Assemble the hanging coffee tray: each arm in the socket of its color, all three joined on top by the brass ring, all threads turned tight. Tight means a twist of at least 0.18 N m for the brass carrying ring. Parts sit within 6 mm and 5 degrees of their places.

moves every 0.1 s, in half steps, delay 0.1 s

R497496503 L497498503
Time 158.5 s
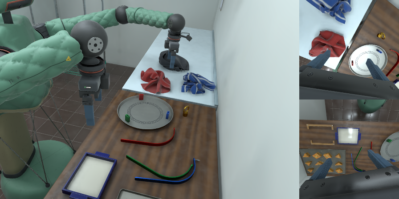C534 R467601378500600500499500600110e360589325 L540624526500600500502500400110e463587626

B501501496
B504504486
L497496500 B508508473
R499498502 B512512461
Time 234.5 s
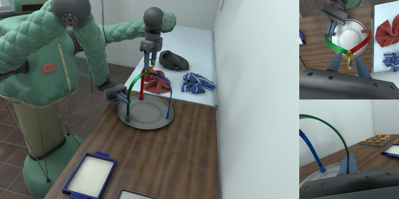C534 R488648459568500426426500432014e438540435 L509610480500600500559500581058e532588599

hold
hold
R484498513 L496482499e494478500
R465498536e516508527 L496456499e486448504
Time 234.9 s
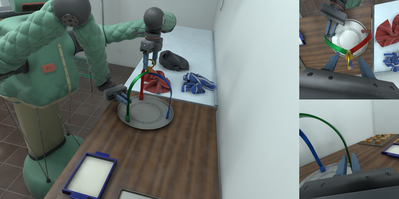C534 R488648459568501426426500432014e438540436 L509610480500600500559500581058e531586599

R450484552e508480567 L490428499e487448497
R447460557e484446594 L479418500e490462487
R448436553500500500540e460426584 L462416502e483446486
R457418542500502500540e445428537 L443426499e478432489
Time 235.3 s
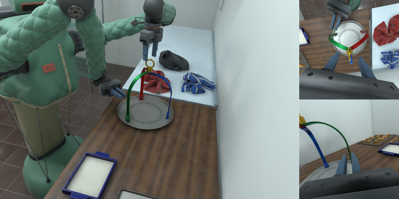C534 R478643470568501427427500432014e435529453 L507595480500600500559500581058e527572598

R467416530500502500540e438430524 L436438495e482446487
R476430519500500500519e435430539 L446454493
R487452512e454454532 L466472497
R494478508e483484511 L485488503
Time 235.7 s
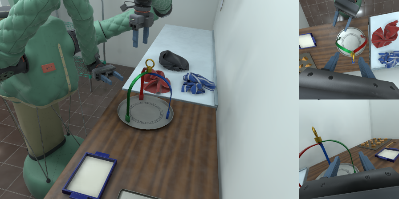C534 R471627476568501427427500432058e421514459 L495583480500600500559500581058e524563596

hold
hold
hold
hold
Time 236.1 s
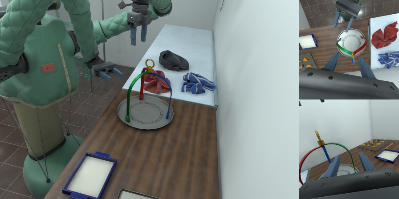C534 R471626477568501426426499432058e420514460 L495583480500600500559500581058e524563596

hold
L496496499
hold
hold
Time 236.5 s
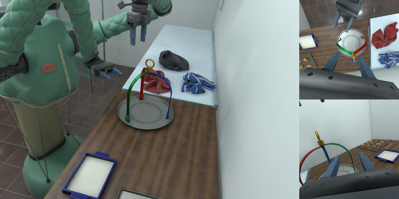C534 R471625477568500426426499432058e420514460 L494582480500600500559500581058e524562596

hold
hold
hold
hold
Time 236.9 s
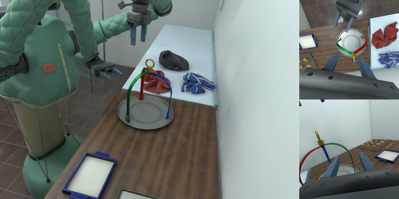C534 R471626477568501426426499432058e420514460 L494582480500600500559500581058e524562596

hold
hold
hold
hold
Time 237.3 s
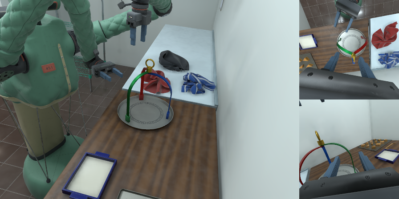C534 R471625477568501426426499432058e420514460 L494582480500600500559500581058e524562596

hold
hold
hold
hold
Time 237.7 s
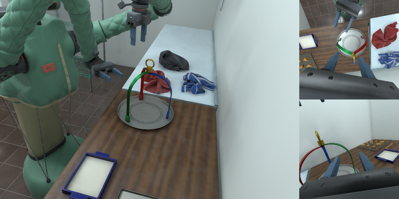C534 R471625477568501426426499432058e420514460 L494582480500600500559500581058e524562596

done
